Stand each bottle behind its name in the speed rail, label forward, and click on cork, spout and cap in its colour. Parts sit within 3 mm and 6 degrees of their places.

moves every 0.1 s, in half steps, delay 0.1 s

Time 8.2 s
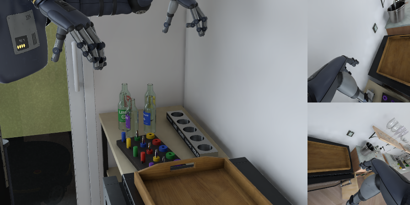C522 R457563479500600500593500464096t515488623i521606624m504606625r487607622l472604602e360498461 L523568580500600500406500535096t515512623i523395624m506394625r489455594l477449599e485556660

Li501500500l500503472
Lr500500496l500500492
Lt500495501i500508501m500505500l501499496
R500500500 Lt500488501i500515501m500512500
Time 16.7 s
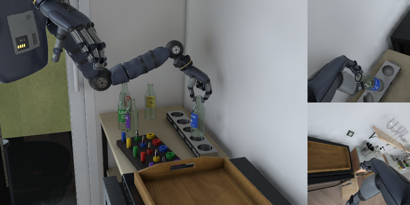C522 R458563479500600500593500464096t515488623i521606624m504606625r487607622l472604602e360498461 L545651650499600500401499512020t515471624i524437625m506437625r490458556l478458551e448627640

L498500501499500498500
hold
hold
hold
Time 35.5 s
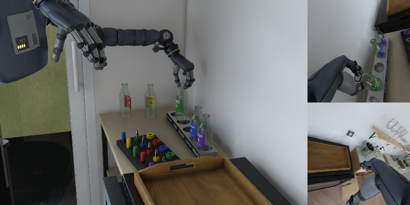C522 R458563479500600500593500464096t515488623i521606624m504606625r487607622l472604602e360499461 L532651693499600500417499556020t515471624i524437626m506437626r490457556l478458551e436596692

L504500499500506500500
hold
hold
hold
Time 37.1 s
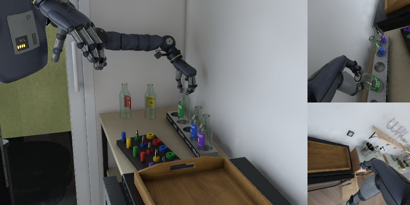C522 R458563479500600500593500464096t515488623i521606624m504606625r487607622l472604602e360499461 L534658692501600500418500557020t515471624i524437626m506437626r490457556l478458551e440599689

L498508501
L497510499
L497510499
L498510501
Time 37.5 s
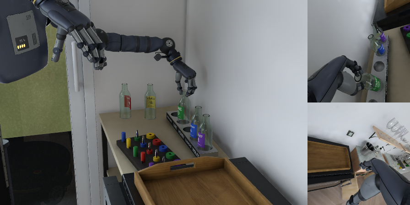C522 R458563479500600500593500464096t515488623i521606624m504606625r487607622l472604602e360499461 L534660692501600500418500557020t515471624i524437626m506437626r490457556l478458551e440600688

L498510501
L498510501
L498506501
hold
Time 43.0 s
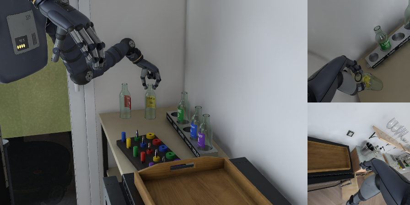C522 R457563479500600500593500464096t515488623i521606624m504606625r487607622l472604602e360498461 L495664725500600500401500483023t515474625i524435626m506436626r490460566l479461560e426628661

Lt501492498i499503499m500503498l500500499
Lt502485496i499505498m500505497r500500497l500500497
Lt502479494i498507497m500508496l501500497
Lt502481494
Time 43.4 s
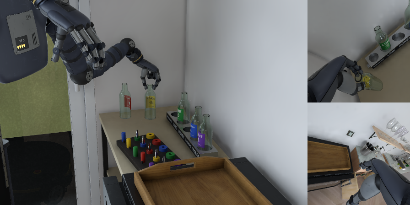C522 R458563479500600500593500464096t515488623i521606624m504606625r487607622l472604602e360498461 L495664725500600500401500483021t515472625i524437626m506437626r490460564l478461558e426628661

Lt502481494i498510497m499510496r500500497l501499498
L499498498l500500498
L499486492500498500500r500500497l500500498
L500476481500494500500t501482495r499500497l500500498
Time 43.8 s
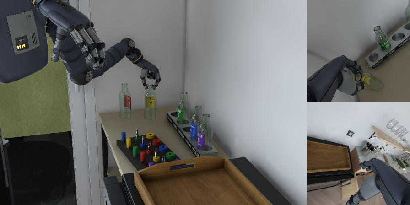C522 R458563479500600500593500464096t515488623i521606624m504606625r487607622l472604602e360498461 L495664725500600500401500483019t515471624i524437626m505437625r491460561l479460555e426628661

L502470453500484500500
L502472423500476500500r500499497l500499498e499530425
L502476403500470500500e500532403
L503480394500468500500e500526395
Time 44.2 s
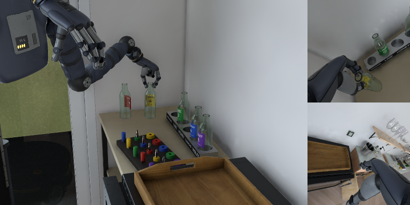C522 R457563480500600500593500464096t515488623i521606624m504606625r487607622l472604602e360498461 L496658713500600500405500470019t515472625i524437626m505438625r490459558l479460553e425632652

L510482394500468500500m501509497r500499499l500499498e503518394
L520482399500468500500e513508397
L537484406501468502500e530498404
L554484415501468502500t500481494r499499499e533492428
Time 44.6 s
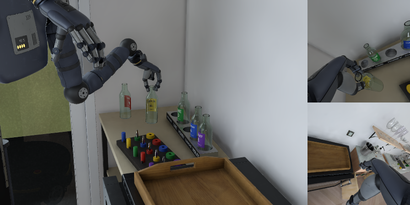C522 R457563479500600500593500464096t515488623i521606624m504606625r487607622l472604602e360498461 L498655691500600500414500448020t515472625i524437626m507437626r490458557l478458551e426636629

L574482430500468500500e538488460
L588482446500468500500e542486495
L597486462498468501500e552484525
L601488474498468501500e558482544
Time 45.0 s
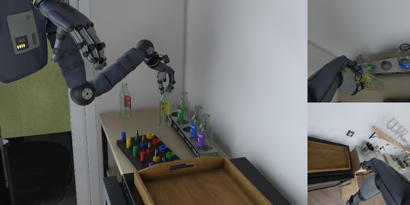C522 R458563479500600500593500464096t515488623i521606624m504606625r487607622l472604602e360498461 L515651677500600500429500430020t514472625i524437626m507437626r490458556l478458551e434634619

L599490481500470500500e563476551
L593494482500472500500e561472552
L569502486499478498500e547474541
L543508490499486498500e528482529
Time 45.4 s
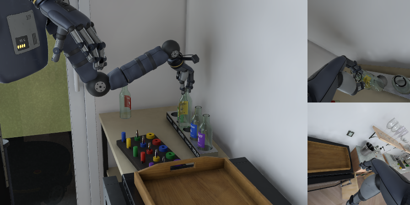C522 R458563479500600500593500464096t515488623i521606624m504606625r487607622l472604602e360498461 L535650672499600500445499416020t514472625i524437626m507437626r490458556l478458551e447629629

L520506496e511492515
Lt502482495r500499500e504498507
hold
hold
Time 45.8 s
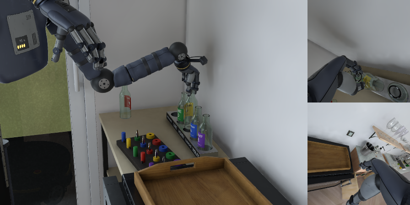C522 R458563479500600500593500464096t515488623i521606624m504606625r487607622l472604602e360498461 L539651672499600500449500414020t514472625i524437626m507437626r490457556l478458551e451626633

hold
L498504501
L497506503
L495508504
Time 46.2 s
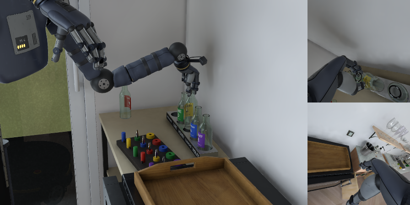C522 R458563479500600500593500464096t515488623i521606624m504606625r487607622l472604602e360498461 L539652672500600500449500414020t515472625i524437626m507437626r490457556l478458551e451627633

L496508506502498499500
L497510503
L500510500
L500510500
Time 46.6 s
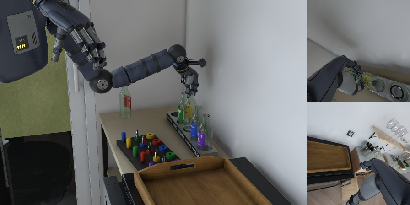C522 R458563479500600500593500464096t515488623i521606624m504606625r487607622l472604602e360498461 L538654673500600500450500414020t515472625i524437626m507437626r490457556l478458551e450627634

L500510500
L497510499
L497510499
L499510498m499510495
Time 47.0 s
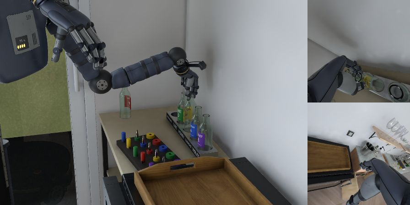C522 R458563479500600500593500464096t515488623i521606624m504606625r487607622l472604602e360498461 L538657673500600500450500414020t515472625i524437626m507437626r490457556l478458551e449628633

L501510497
L501510497
L499510498
L499510498
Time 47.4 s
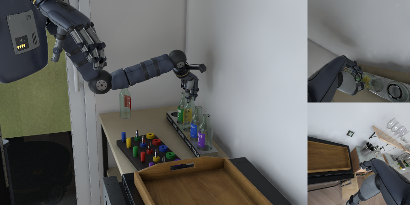C522 R458563479500600500593500464096t515488623i521606624m504606625r487607622l472604602e360498461 L539659672500600500450500414020t515472625i524437626m506438625r490457556l478458551e449628633

L501508497
L501508497
L499510498
L500510500
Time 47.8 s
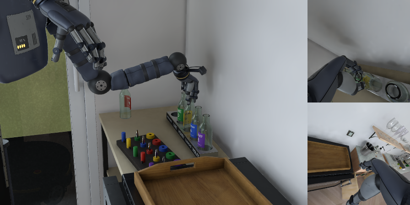C522 R458563479500600500593500464096t515488623i521606624m504606625r487607622l472604602e360498461 L539662672500600500450500414020t515472625i524437626m506438625r490457556l478458551e448628633

L500506500
hold
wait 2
L500502500498502501500t501489497i499505498m500505498
L500504500t500499500i500501500m500501500
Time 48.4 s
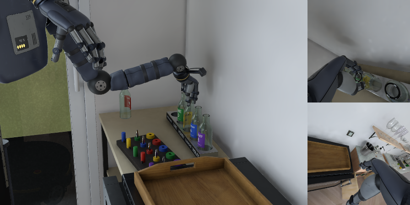C522 R457563479500600500593500464096t515488623i521606624m504606625r487607622l472604602e360498461 L539663672500600501450500414020t515472625i524437626m506438625r490457556l478458551e448628633

Lt500501500i500499500m500499500
L498500501500504500500t500502500i500497500m500497500
L500500500500518500500t500503500i500496500m500496500
L501502502500534500500t500506500i500492500m500492500r500501502l500501501
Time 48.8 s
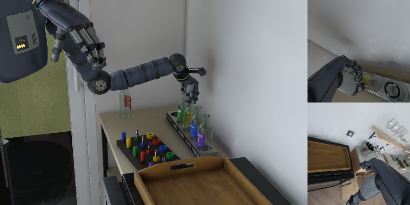C522 R457563479500600500593500464096t515488623i521606624m504606625r487607622l472604602e360498461 L539663672500600500448500415024t515474625i524436626m506436625r490457556l478458551e448628633

L499500503500546500500t500508500i500490500m500489500r500503503l500501504
L499498503499554498500t500506500m500492500r500502506l501502506
L500498500499560498500r500501505
L500500500500564500500i500499500l500500502
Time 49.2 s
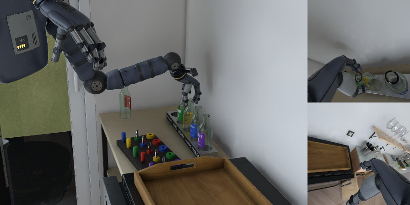C522 R458563479500600500593500464096t515488623i521606624m504606625r487607622l472604602e360498461 L539663672500600500424500435041t515481625i524426626m506426625r490459559l478460554e442630640

L500500500498566501500t500500499r500500502l500500502
L500500500498566501500r500500502l501501502
L500500500499562498500r500500502l501501503
L498500501499558498500r500500502
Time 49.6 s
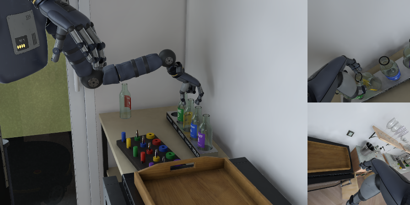C522 R458563479500600500593500464096t515488623i521606624m504606625r487607622l472604602e360498461 L539663672500600500403500477042t515482624i524425626m506425625r490459563l478461558e438628652

L499500503498550501500r500500502
L501500502498542501500
L500500500500526500500
hold
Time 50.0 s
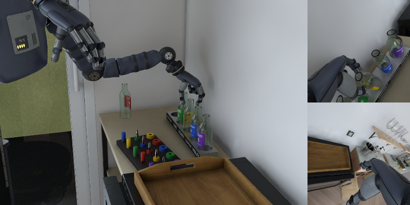C522 R457563479500600500593500464096t515488623i521606624m504606625r487607622l472604602e360498461 L539663672500600500401500514042t515482624i524425626m506425625r490460566l479461560e438624662

hold
hold
L499498498t500496501i500506500m500505500
L501498496
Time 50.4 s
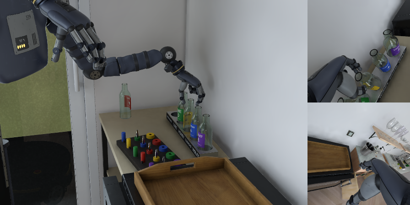C522 R458563479500600500593500464096t515488623i521606624m504606625r487607622l472604602e360498461 L539663672500600500402500519042t515482624i524425626m506425625r490460566l479461560e438623663

Lt500496500i500506500m500505500
Lt500495500i500506500m500505500
Lt500494500i500506500m500505500
Li500506500m500505500
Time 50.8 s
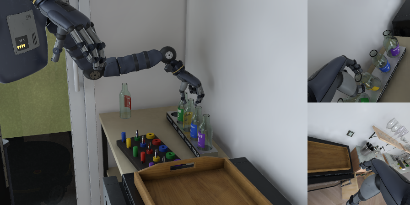C522 R458563479500600500593500464096t515488623i521606624m504606625r487607622l472604602e360498461 L539663671500600500402500518031t515477625i524432626m506431625r490460566l479461560e438623663

Lt500495500i500506500m500505500
Lt500499500i500501500m500505500
Lt500498499i500503499m500501499
Lt500491497i499505498m500503498r500500499l500500499
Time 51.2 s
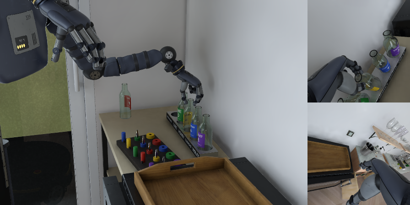C522 R457563479500600500593500464096t515488623i521606624m504606625r487607622l472604602e360498461 L539663671500600500402500518023t515474625i524437626m506436626r490460566l479461560e438623663

Lt501484496i499508498m500505498r500500497l500500497
Ll501500497
L500498500497498499500m499506498r500500497
L500500500497490499500r500500497l501499497
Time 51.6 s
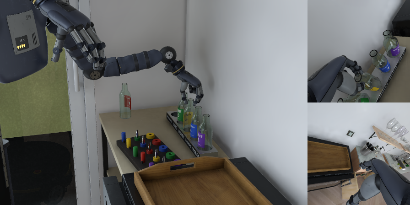C522 R458563479500600500593500464096t515488623i521606624m504606625r487607622l472604602e360498461 L539663671500600500402500518021t515472624i525438626m507436625r490460564l479461557e438623663

L500500500500478500500i498508497m499507497
L499500498501460502500m500507497r500500497
L499500498501446502500t502486496r500500497l500500498
L499498498500438500500t502484496l500500498
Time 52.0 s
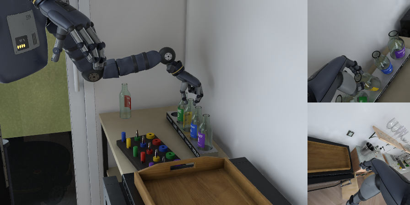C522 R458563479500600500593500464096t515488623i521606624m504606625r487607622l472604602e360498461 L539663672500600499400500502020t515472624i524438625m506437625r490460561l479460555e437625660

L500498500502434499500t503483495i498509497m500508497r500499497l500499498
L502498499502434499500t503482495
L502498499500434500500l500499499
L500498500500436500500r499499499l500499499
